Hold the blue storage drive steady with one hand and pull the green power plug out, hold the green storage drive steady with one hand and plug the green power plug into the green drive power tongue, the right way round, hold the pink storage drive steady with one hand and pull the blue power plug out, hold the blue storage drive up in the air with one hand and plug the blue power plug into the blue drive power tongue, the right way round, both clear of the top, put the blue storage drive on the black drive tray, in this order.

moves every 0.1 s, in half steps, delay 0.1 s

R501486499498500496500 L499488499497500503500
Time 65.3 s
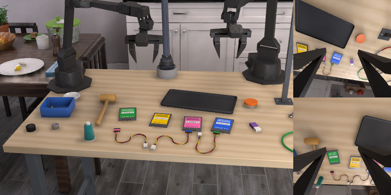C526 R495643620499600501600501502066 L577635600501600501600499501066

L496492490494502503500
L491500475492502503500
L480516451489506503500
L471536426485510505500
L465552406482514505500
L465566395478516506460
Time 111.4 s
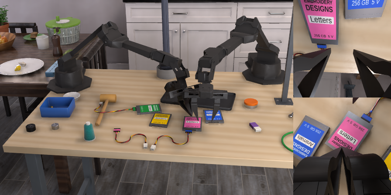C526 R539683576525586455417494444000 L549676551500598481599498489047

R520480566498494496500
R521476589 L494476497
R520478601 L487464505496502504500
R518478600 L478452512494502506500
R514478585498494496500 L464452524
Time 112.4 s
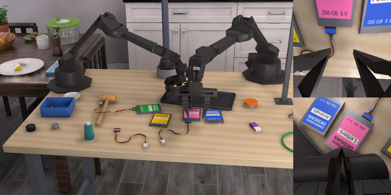C526 R540684594526585455419494442000 L540678561500598482599498488047

L460498536
L471496525
L483496515
hold
L496490499
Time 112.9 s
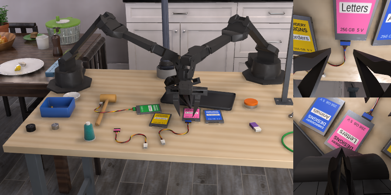C526 R540684594526585455419494442000 L534680566500599483599498487047

hold
hold
R505500515503498500500 L501472496496496504500
R499520516504498504500 L506464497496494504500
R490534513506500508500 L510484498499494504500
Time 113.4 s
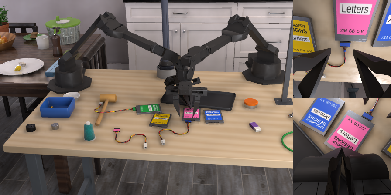C526 R540684594526585455419494442000 L535681567501599484599497488047

R485544510507502510500 L510504496500494503500
R483546509 L505508491
L501508490497496503495
L498506490
L498504493
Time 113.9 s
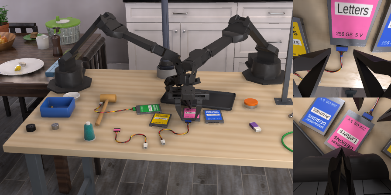C526 R540684594526585455419494442000 L536685567502599485600497491042

hold
hold
L497488492497500503460
hold
hold
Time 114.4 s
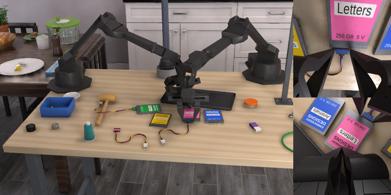C526 R540684594526586455419494442000 L536686567502599485600497491024

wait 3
R482556522507500513500 L502474486494498503500
R481566534509500514500 L506464476493496504500
R481574546512498517500 L523464456490490504500
R482582554513496518500 L541466437487482505500
R482584557 L546466431487476505500
L549462428487474505500
L550448424486482506500
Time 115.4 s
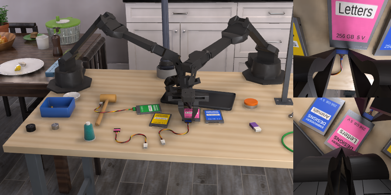C526 R540684594526585455419494442000 L536686567502599485600497495023

L550434421485492507500
L553432418483500509500
L553434415483504509500
L557446416485492507500
L559458418486478506500
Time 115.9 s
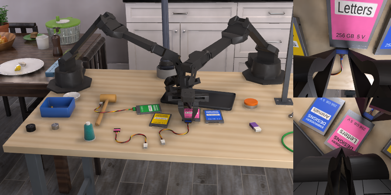C526 R540684594526585455419494442000 L536686566501599485599497489023

L560460422487472505500
L533460454
L494450486492498506500
L479438499490508507500
L482436496
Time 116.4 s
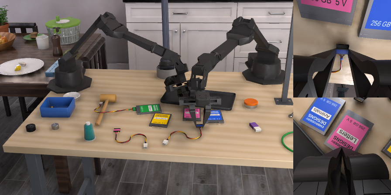C526 R540684595526585455419494442000 L545685557503598482600497501023

hold
hold
L490444490492502509500
L490446490
hold
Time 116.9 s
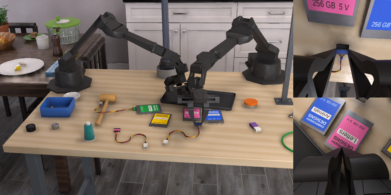C526 R540684595526585455419494442000 L544684557502598481600497498023

hold
R482582551 L496468490496500504500
R481582546513498518500 L500486489500498503500
R478578532512500517500 L503494489503498503500
R476568516510502515500 L504504490504498501515
